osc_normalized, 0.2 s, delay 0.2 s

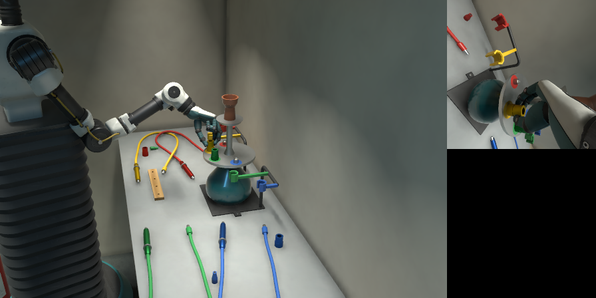R 545 -311 225, -4 -54 -84, 100 -8 0, 18, tips 14 29 125, 24 62 126, 6 62 125, -10 43 56, -22 42 51. Base. Camera -152 -1603 922, 45 77 -44, 87 -50 1

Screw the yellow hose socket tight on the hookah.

[-0.003, 0.000, -0.002, 0.001, 0.000, 0.362, 0.40, -0.001, -0.013, 0.000, 0.000, 0.012, 0.001, 0.000, 0.012, 0.002, 0.000, 0.000, 0.000, 0.000, 0.000, 0.000, 0.000, 0.000, 0.000]
